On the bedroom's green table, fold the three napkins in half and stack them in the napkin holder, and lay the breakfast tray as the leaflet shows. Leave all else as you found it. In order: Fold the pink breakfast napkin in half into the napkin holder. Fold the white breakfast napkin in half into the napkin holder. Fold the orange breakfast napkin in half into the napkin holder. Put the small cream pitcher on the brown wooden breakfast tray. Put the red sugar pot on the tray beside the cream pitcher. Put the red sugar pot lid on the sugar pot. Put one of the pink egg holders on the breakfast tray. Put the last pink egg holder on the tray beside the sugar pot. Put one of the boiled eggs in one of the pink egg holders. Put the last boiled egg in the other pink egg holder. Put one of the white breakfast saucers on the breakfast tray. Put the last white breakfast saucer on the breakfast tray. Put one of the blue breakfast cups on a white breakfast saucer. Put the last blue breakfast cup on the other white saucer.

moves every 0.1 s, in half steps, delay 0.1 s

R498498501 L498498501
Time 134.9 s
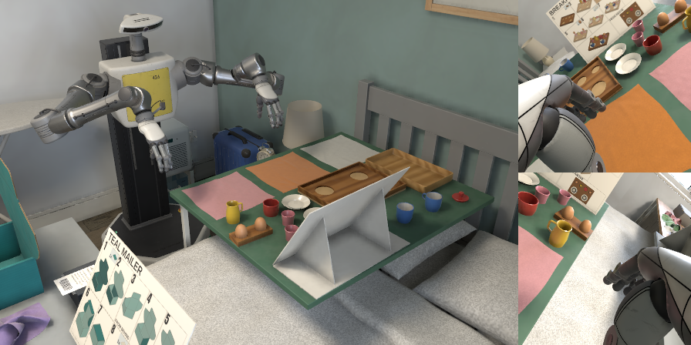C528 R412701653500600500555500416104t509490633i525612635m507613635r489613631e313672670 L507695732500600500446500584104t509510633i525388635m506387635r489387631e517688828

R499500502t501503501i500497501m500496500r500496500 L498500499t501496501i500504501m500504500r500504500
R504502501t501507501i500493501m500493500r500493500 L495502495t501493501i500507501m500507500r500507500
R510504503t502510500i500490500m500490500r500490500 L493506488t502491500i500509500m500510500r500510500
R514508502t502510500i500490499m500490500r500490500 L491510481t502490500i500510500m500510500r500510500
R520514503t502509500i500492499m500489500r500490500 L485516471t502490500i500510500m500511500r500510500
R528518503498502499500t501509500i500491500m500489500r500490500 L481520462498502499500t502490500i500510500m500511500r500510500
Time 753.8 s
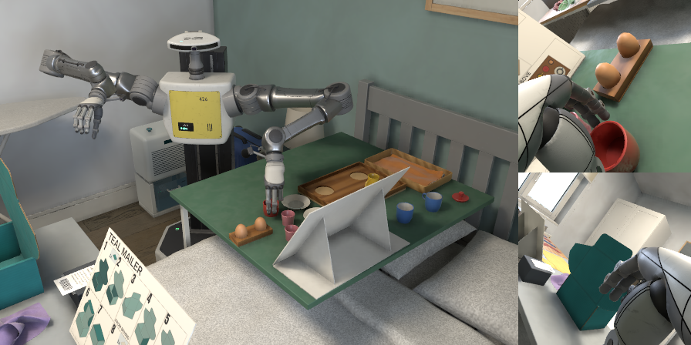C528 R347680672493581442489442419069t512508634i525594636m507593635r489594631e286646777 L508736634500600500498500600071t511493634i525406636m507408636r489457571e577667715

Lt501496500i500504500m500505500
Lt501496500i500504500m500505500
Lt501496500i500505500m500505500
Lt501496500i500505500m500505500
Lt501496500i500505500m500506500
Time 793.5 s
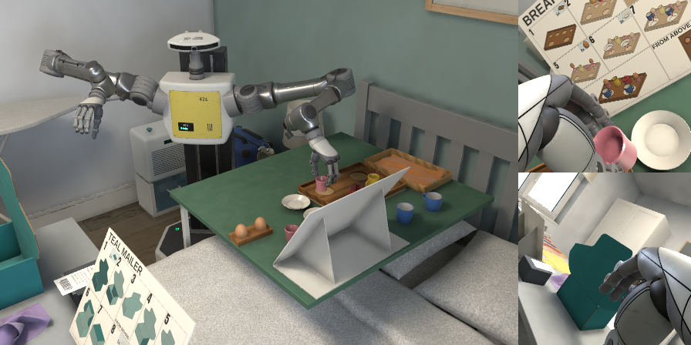C528 R347680671493581442489442419069t512508634i525594636m507593635r489594631e286646777 L557712638500600500430499571037t514479634i526425636m507427636r489454560e582656736

L560482539500498500500
L560488539
L560490539500498500500
L562494539
L562496539500498500500
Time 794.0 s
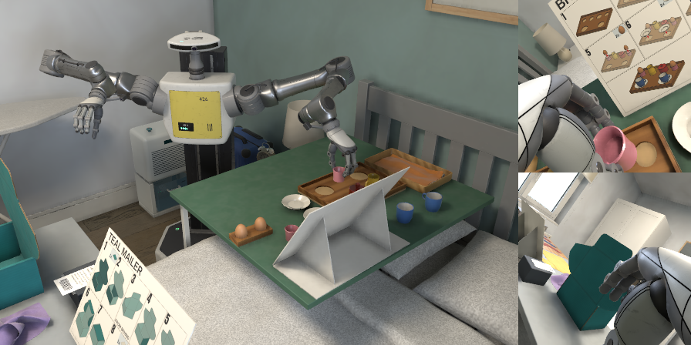C528 R347680672493581442489442419069t512508634i525594636m507593635r489594631e286646777 L574709648499600501429499571037t514479634i526425636m507427636r489454560e582649752

L562496539e497488549
L562498539499496498500
L561498537
L560498539500498500500
L560496539
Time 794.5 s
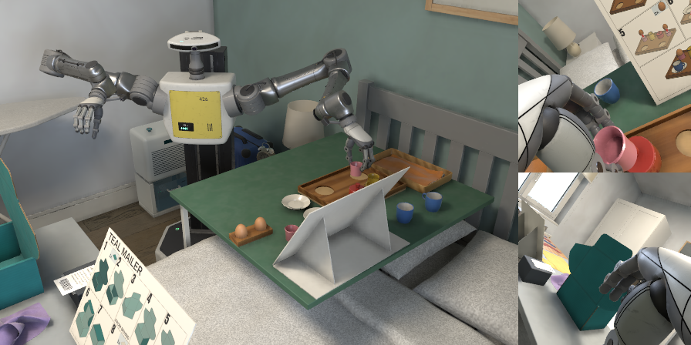C528 R347680672493581442489442419069t512508634i525594636m507593635r489594631e286646777 L591709657500600500428500569037t514479634i526425636m507427636r489454560e581645764

L560498539500498500500
L562500539
L562500539
L560502539500498500500
L560502539
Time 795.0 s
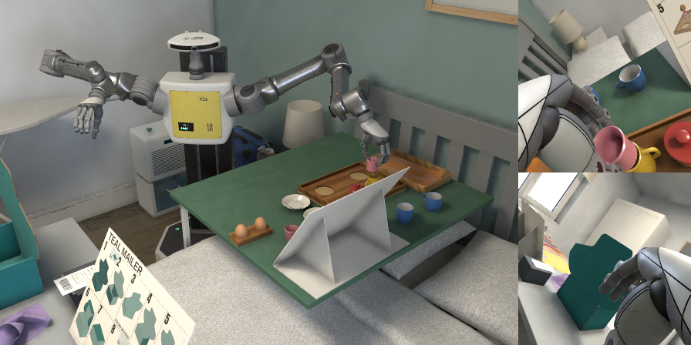C528 R348680672493581442489442419069t512508634i525594636m507593635r489594631e286646777 L607710667499600500427499568037t514479634i526425636m507427636r489454560e578642773

L560504539499498498500
L558508538499498498500e497502518
L551522534500498500500
L542536528500498500500
L523552516
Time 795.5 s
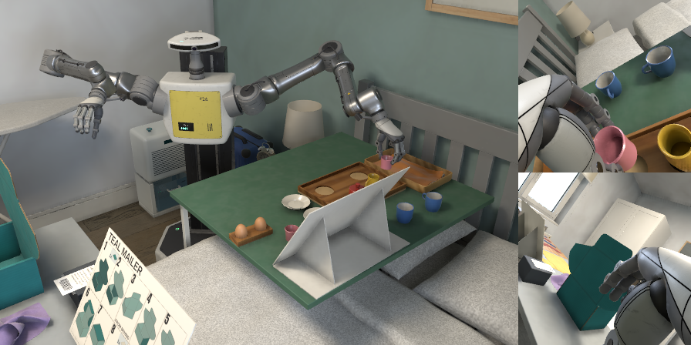C528 R348680672493581442489442419069t512508634i525594636m507593635r489594631e286646777 L622715676499600500426499567037t514479634i526425636m507427636r489454560e578642776

L506562508
L498558501
L498544501
L497528503
L497516503
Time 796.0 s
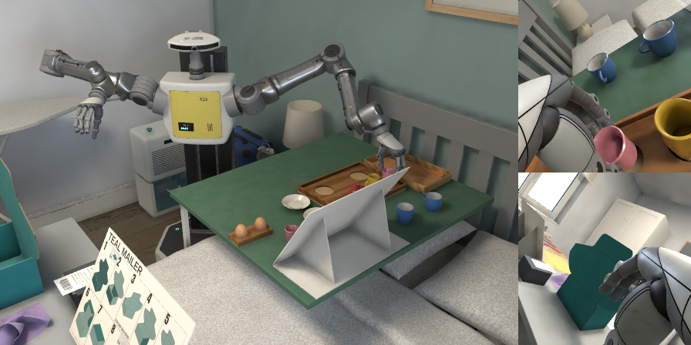C528 R348680671493581442489442419069t512508634i525594636m507593635r489594631e286646776 L623729677500600500426500567037t514479634i526425636m507427636r489454560e579643773

L498506501
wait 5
L498496501
hold
L498496501
hold
hold
L499498502
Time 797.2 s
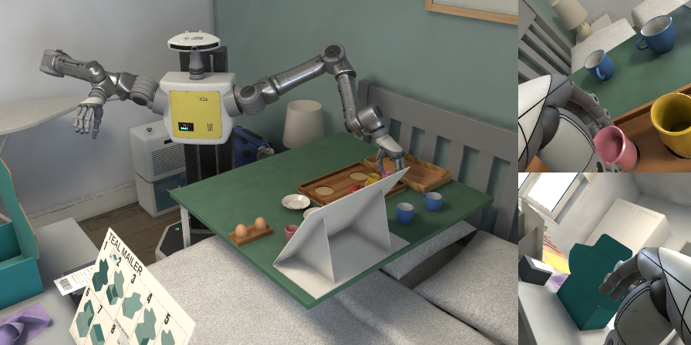C528 R348680672493581442489442419069t512508634i525594636m507593635r489594631e286646776 L623730677500600500426500567037t514479634i526425636m507427636r489454560e579644772

L499502502
L499506502
L499506504
L499506504
L498504501
L498504501
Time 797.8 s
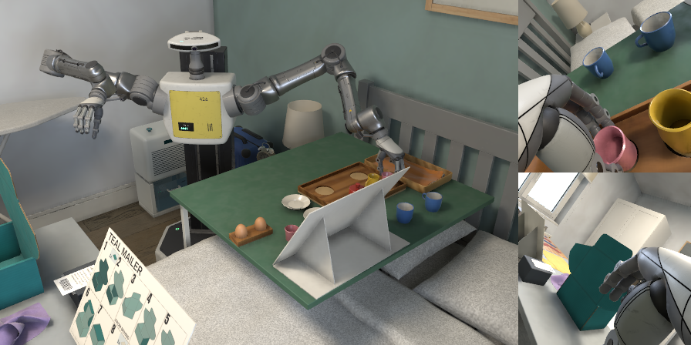C528 R348680672493581442489442419069t512508634i525594636m507593635r489594631e286646776 L623732677500600500426500567037t514479634i526425636m507427636r489454560e579644771

L499506502
L499506502
L499506502
L498504501
hold
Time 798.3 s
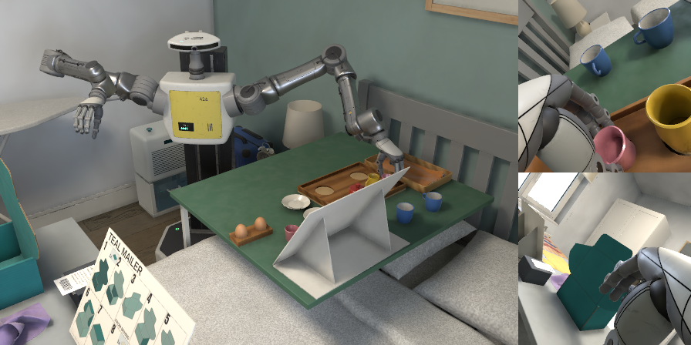C528 R348680672493581442489442419069t512508634i525594636m507593635r489594631e286646776 L623734677500600500426500567037t514479634i526425636m507427636r489454560e580644771

hold
Lt501491499i500504499m500506498
Lt500497500i500501500m500502500
Lt500501500i500499500m500499500
hold
Li500499500m500499500
Lt500501500i500499500m500499500
Lt500503500i500497500m500497500
Lt499506500i500492500m500492500r500501503
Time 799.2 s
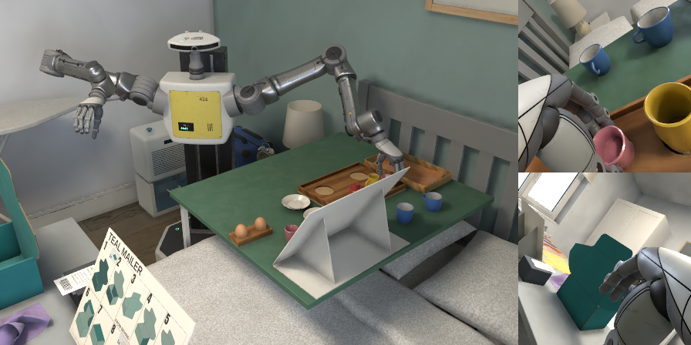C528 R348680672493581442489442419069t512508634i525594636m507593635r489594631e286646776 L623734677500600500426500567042t513482634i526423636m507424636r489454560e580645770

Lt499508500i500489500m500488500r500502506
Lt499509500i500489500m500487500r500503507
Lt499505499m500492499r500501506
Lt500501499r500500505
Lt500498500r500500503
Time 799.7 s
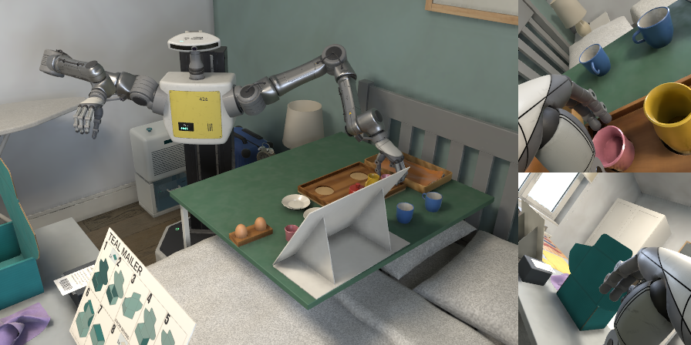C528 R348680672493581442489442419069t512508634i525594636m507593635r489594631e286646776 L623734677500600500426500567065t512491633i526409636m507409635r489456569e580645770

L499492502r500500502
L499484502
L499470504
L499456504
L499440502
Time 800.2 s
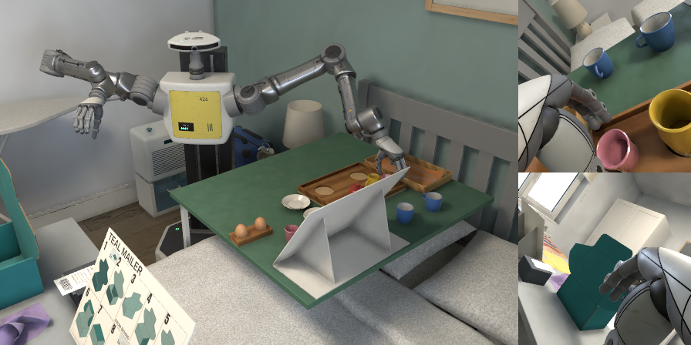C528 R348680671493581442489442419069t512508634i525594636m507593635r489594631e286646776 L623729677500600500426500567064t512489634i526409636m507409635r489456571e579643773

L494432498t500501500i500499499m500499500e495496519
L479438486500502500500
L467454475500504500500
L474476481500504500500
L489492493
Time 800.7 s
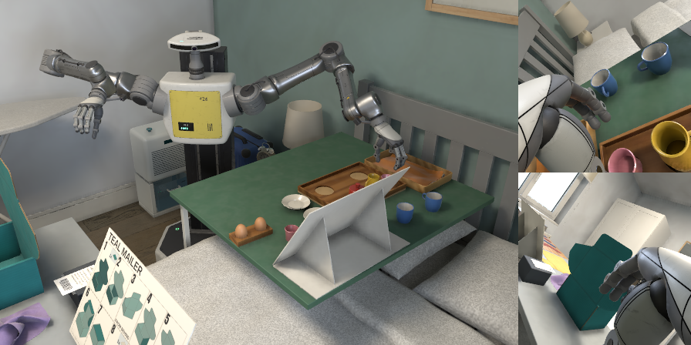C528 R347680671493581442489442419069t512508634i525594636m507593635r489594631e286645776 L618716673500600500427500569065t512490634i526408635m507408635r489456571e578642775

hold
hold
hold
hold
L474494481500504500500
L450490462500506500500
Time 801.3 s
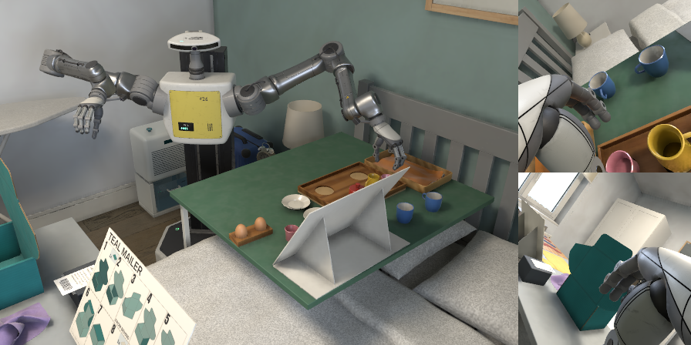C528 R348680672493581442489442419069t512508634i525594636m507593635r489594631e286645776 L618716672500600500427500569065t512490634i526408635m507408635r489456571e578643774

L442488454500508500500
L442488454500508500500
L442488454500508500500
L443488456500508500500
L443492456500508500500
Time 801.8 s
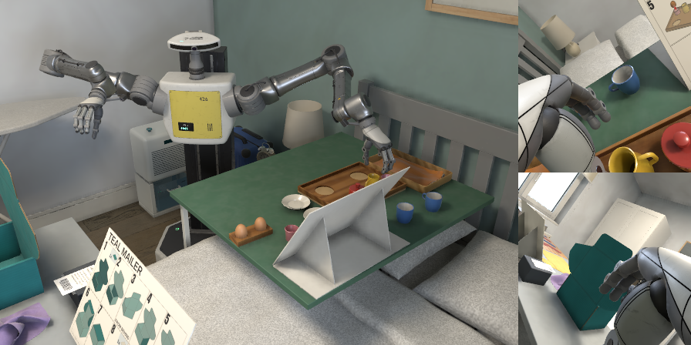C528 R347680671493581442489442419069t512508634i525594636m507593635r489594631e286645776 L602713660500600500433500574065t512490634i526408635m507408635r489456571e580645766

L441496456500508500500
L442498454500508500500
L442498454500508500500
L441500456498508499500
L441502456498508499500
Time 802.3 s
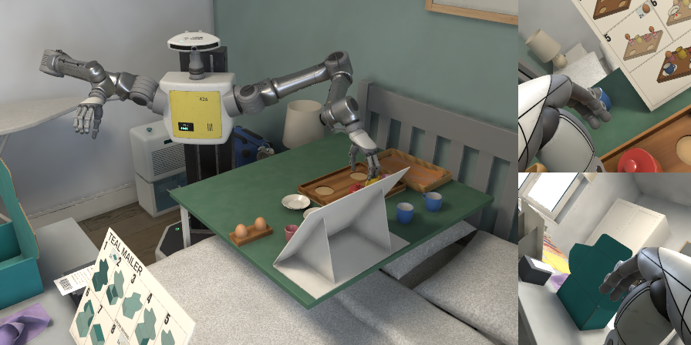C528 R347680671493581442489442419069t512508634i525594636m507593635r489594631e286646776 L587713647500600501438500579065t512490634i526408635m507408635r489456571e582649754

L442502454500508500500
L444502454499508502500
L443502456499508502500
L441500456500508500500
L441500456500508500500
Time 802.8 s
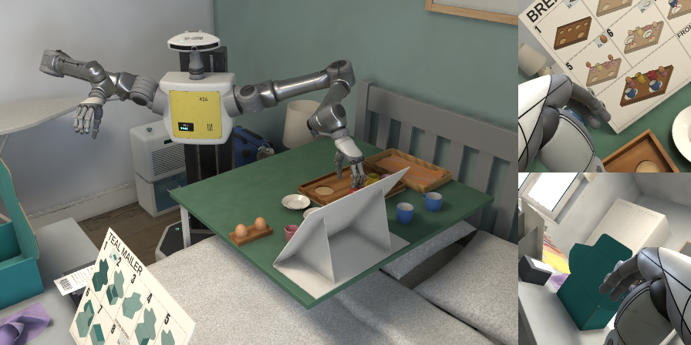C528 R347680671493581442489442419069t512508634i525594636m507593635r489594631e286646777 L572714634500600501444499583065t512490634i526408635m507408635r489456571e582654740

L442500454498508499500
L443502456498508499500
L443504456500508500500e486514443
L443504456500508500500
L442504454498508499500
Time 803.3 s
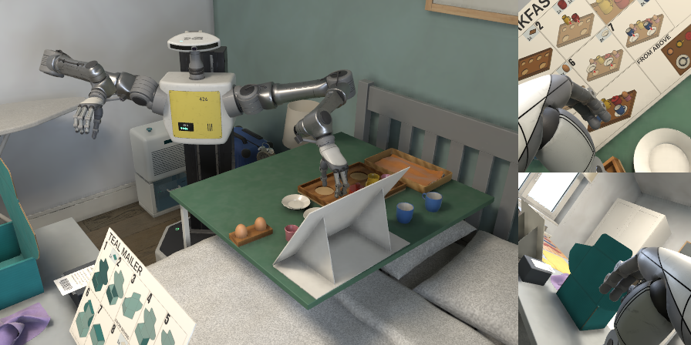C528 R347680672493581442489442419069t512508634i525594636m507593635r489594631e286646777 L557715622500600501450499587065t512490634i526408635m507408635r489456571e579659725

L443508456498508499500
L443510456500508500500
L443512456500508500500
L443512456498508499500
L443512456498508499500
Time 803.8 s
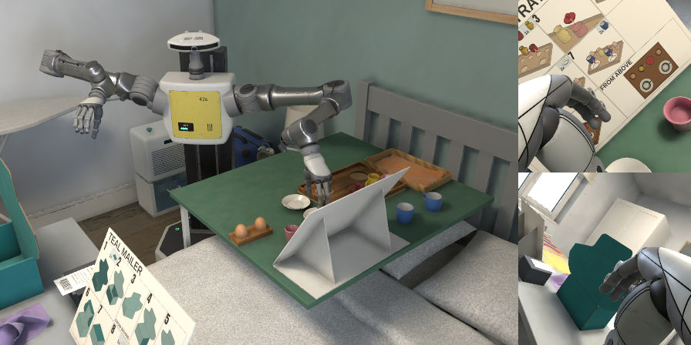C528 R347680671493581442489442419069t512508634i525594636m507593635r489594631e286646777 L541718609500600501457499590065t512490634i526408635m507408635r489456571e573665710

L443512456498508499500
L443512456498508501500
L447512457499506502500
L459516467500506500500
L472518480
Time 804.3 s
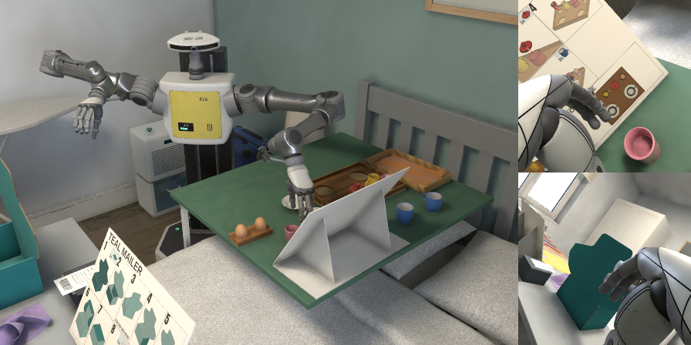C528 R347680671493581442489442419069t512508634i525594636m507593635r489594631e286646777 L527722597500600501463499593065t512490634i526408635m507408635r489456571e565670696

L486518492
L496514499
hold
hold
hold
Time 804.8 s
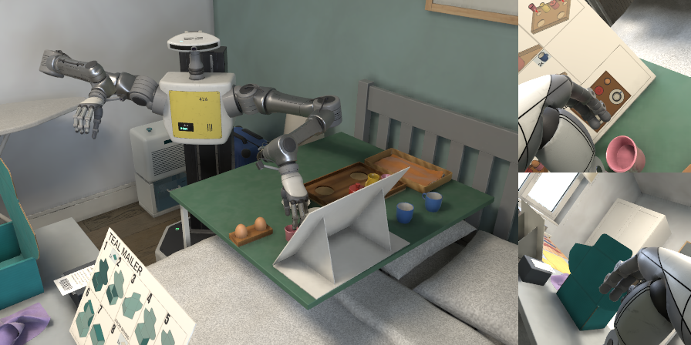C528 R347680672493581442489442419069t512508634i525594636m507593635r489594631e286646777 L524726595500600501464499593065t512490634i526408635m507408635r489456571e564672695

L501500502
L501504502
L499508502e497496497
L500512500e497498497
L502516501498500499500e497510495
L502522501
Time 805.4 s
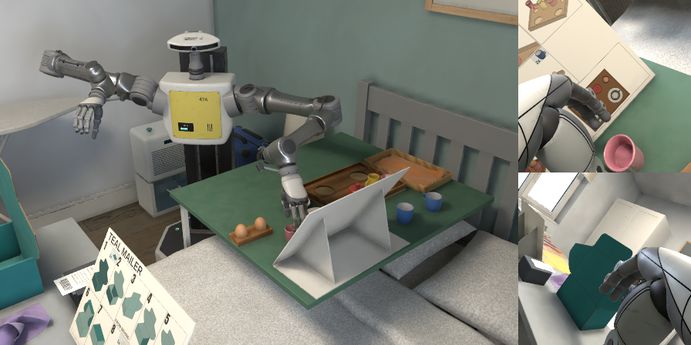C528 R347680672493581442489442419069t512508634i525594636m507593635r489594631e286646777 L524728594500600500464500593065t512490634i526408635m507408635r489456571e564672695

L502524501
L502524501
L501520502
L499514502
L499508502
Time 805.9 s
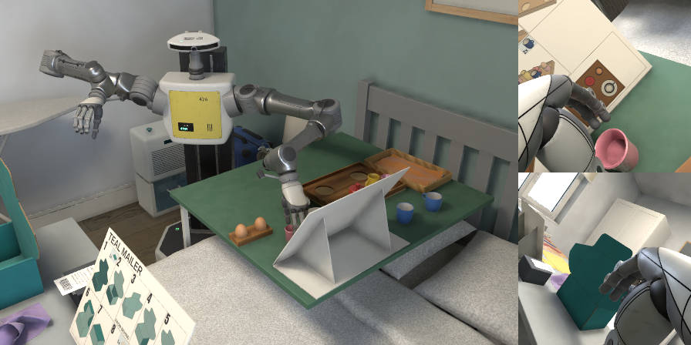C528 R347680671493581442489442419069t512508634i525594636m507593635r489594631e286646777 L525735594500600500464500593065t512490634i526408635m507408635r489456571e564675694

L501504502
L501502502
hold
hold
Lt500498500i500503500m500502500
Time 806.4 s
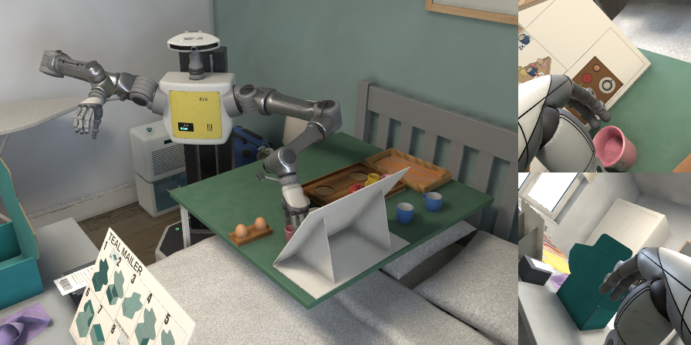C528 R347680672493581442489442419069t512508634i525594636m507593635r489594631e286646777 L525736594500600500464500593065t512490634i526408635m507408635r489456571e564676694

Lt501495500i500506500m500505500
hold
Lt501495500i500505500m500505500
L499498502t501496500i500505500m500505500
Lt501496500i500505500m500505500
Lt501496500i500504500m500505500
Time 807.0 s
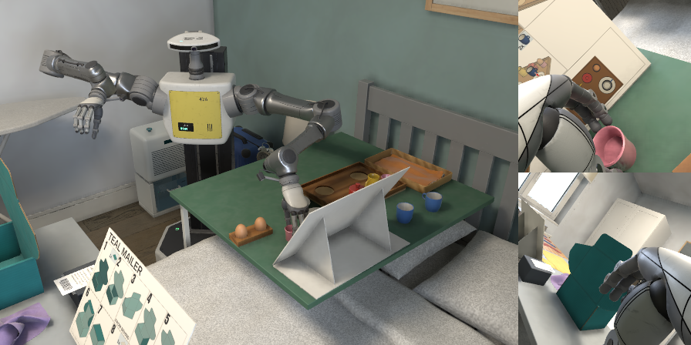C528 R347680672493581442489442419069t512508634i525594636m507593635r489594631e286646777 L525736594500600500464500593050t513483634i526417635m507416635r489456571e564676694

Lt501496500i500504500m500505500
Lt501496500i500504500m500505500
Lt501496500i500504500m500505500
Lt500501500i500504500m500505500
Lt500499500i499500500m500501500
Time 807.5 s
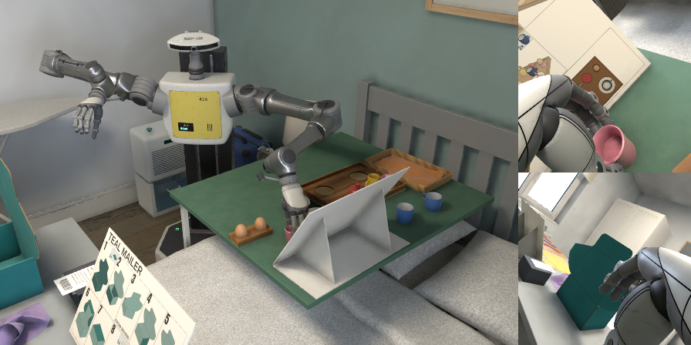C528 R347680672493581442489442419069t512508634i525594636m507593635r489594631e286646777 L525736594500600500464500593040t514479634i526423635m507423635r489456571e564676694

Lt500494499i499501500m500501499r500500499
Lt501488499i499502500m500502499r500500497
Lt501489498i500504499m500503499
Lt501490499i500506499m500505499r500500497
Lt500490499i500507499m500506499r500500497
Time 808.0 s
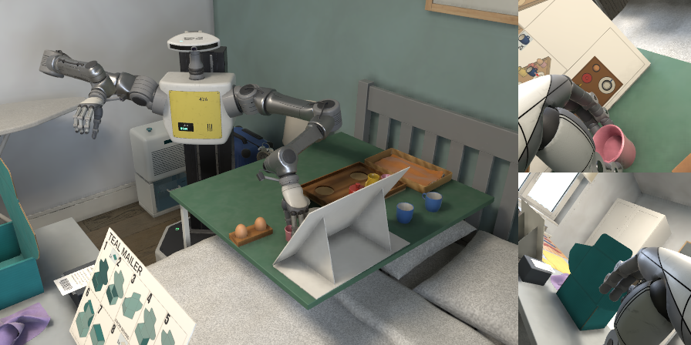C528 R347680672493581442489442419069t512508634i525594636m507593635r489594631e286646777 L525736594500600500464500593038t514477634i526423635m507423635r489456568e564676694

Lt500491499r500500497
Lt501490498i499506499r500500497
hold
Lt501489498i499505499r500499497
Lt501489498r500499497
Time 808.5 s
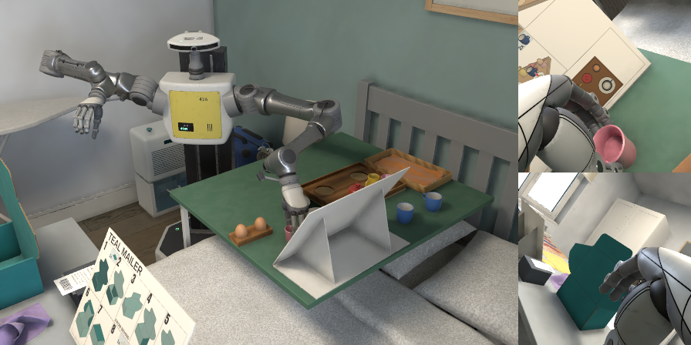C528 R347680672493581442489442419069t512508634i525594636m507593635r489594631e286646777 L525736594500600500464500593037t514477634i526423635m507424635r489456563e564676694

Lt501490498
Lt501490498r500499498
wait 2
L501494502
L501486502
L499472502
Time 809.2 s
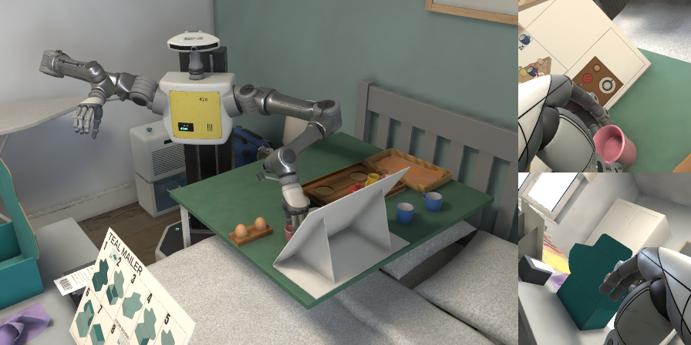C528 R347680671493581442489442419069t512508634i525594636m507593635r489594631e286646777 L525735594500600500464500593037t514478634i526423635m507424635r489454560e564676694

L503460505
L516458517
L533462533
L544472545
L549482548499498502500
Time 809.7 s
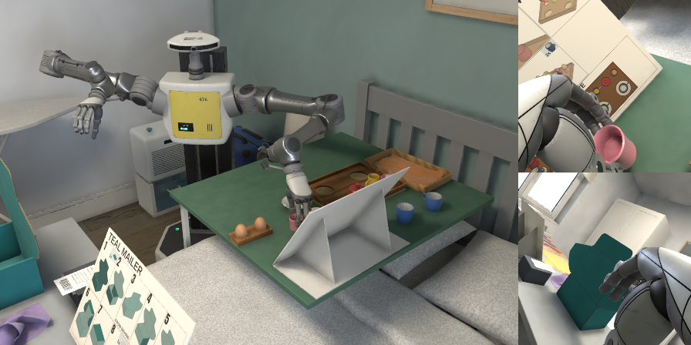C528 R347680672493581442489442419069t512508634i525594636m507593635r489594631e286646777 L531726600500600499464501593037t514478634i526423635m507424635r489454560e569670701

L550486546
L550488546500498500500e527478548
L549488548e524474550
L549488550502498501500
L551490551502498501500
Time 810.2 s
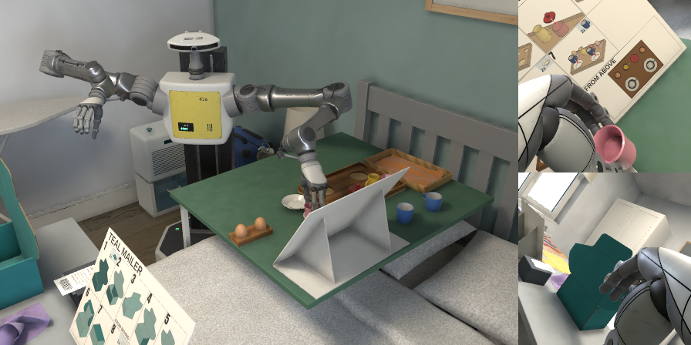C528 R347680672493581442489442419069t512508634i525594636m507593635r489594631e286646777 L544723613500600499462501593037t514478634i526423635m507424635r489454560e577664716

L551492549502498501500
L551494549500498500500
L549496548500496500500
L551498551
L549500550
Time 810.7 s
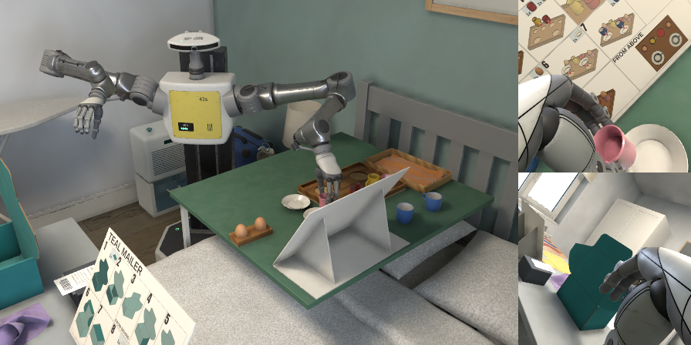C528 R347680672493581442489442419069t512508634i525594636m507593635r489594631e286646777 L558723625500600499460501592037t514478634i526423635m507424635r489454560e582659732

L549500548502498501500
L549502548
L549504548500498500500
L548510546500498500500
L531520531
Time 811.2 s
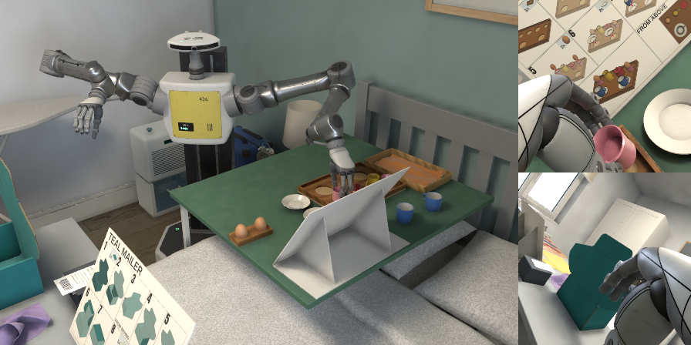C528 R347680672493581442489442419069t512508634i525594636m507593635r489594631e286646777 L571724638500600500459500591037t514478634i526423635m507424635r489454560e583653746

L512528516
L501526504
L499516502
L499506502
hold
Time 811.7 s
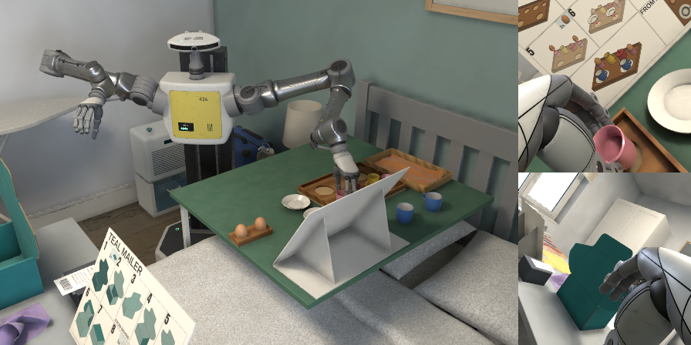C528 R347680671493581442489442419069t512508634i525594636m507593635r489594631e286646777 L573730640500600500459500591037t514478634i526423635m507424635r489454560e583653747

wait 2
L498498501
L497502503
L497506503
L497506503
L497506503
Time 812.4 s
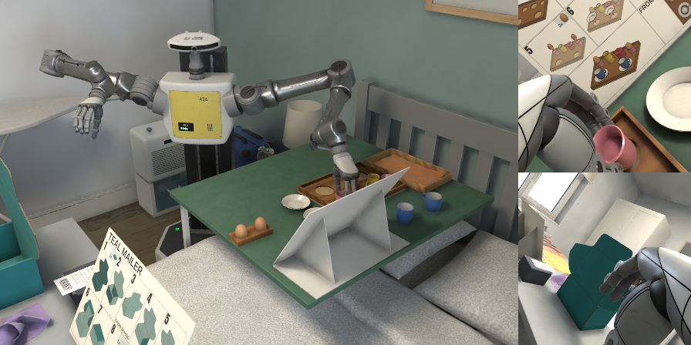C528 R347680672493581442489442419069t512508634i525594636m507593635r489594631e286646777 L573731640500600500459500591037t514478634i526423635m507424635r489454560e583654746

L498506501
L498506501
L499506502
L499506502
L499506502
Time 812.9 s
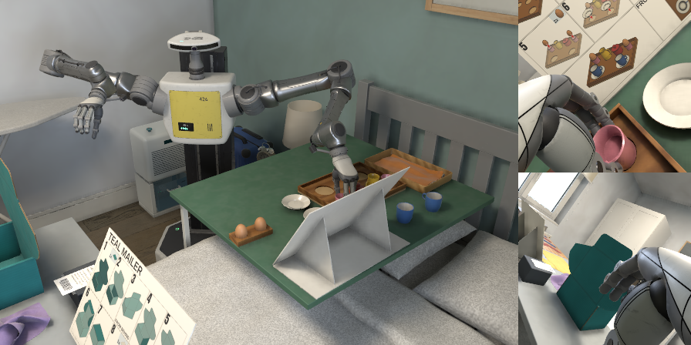C528 R347680671493581442489442419069t512508634i525594636m507593635r489594631e286646777 L572734640500600500459500591037t514478634i526423635m507424635r489454560e583654746

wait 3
Lt500495499i500503499m500502499
L499500502t500499500i500500501m500500501
Lt500501500i500499500m500499500
Li500499500m500499500
Lt500501500
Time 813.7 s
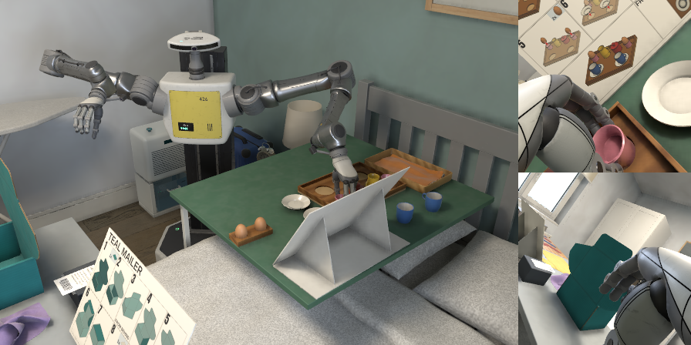C528 R347680672493581442489442419069t512508634i525594636m507593635r489594631e286646777 L572734640500600500459500591040t514479634i526422636m507423636r489454560e583654746

Lt500501500i500498500m500498500
L498498501t499505500i500495500m500495500r500500501
Lt499507500i500491500m500490500r500502505
Lt498509500i500489500m500488500r500501506
Lt499506500r500501506
Lr500501506
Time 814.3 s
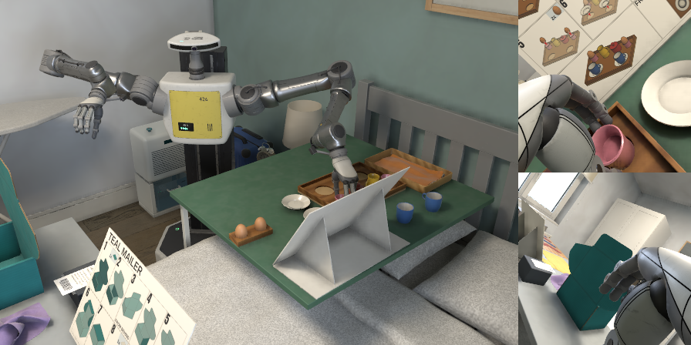C528 R347680672493581442489442419069t512508634i525594636m507593635r489594631e286646777 L572735640500600500459500591060t512488634i526411636m507411636r489456566e583655745

hold
L499494502r500500503
L499488502
L499478502
L499466502t500499500
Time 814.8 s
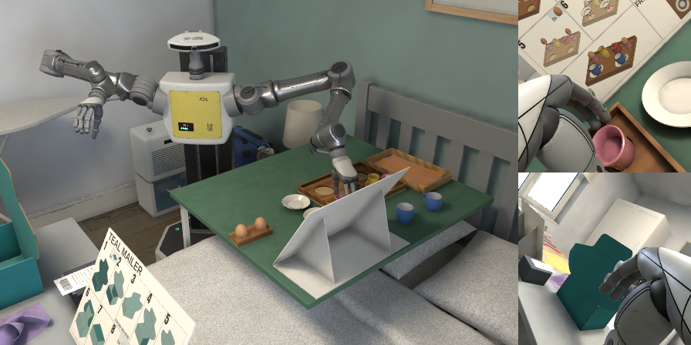C528 R347680671493581442489442419069t512508634i525594636m507593635r489594631e286646777 L572733640500600500459500591064t512490634i526409636m507409636r489456571e583654746

L492456500m500501500
L481450493t500495500i499503500m500503500r500500499
L479460492t500499500i500501500m500502500r500501500
L487478495t500498500i500501500m500502500r500501500
Lt500501500m499500500r500500501
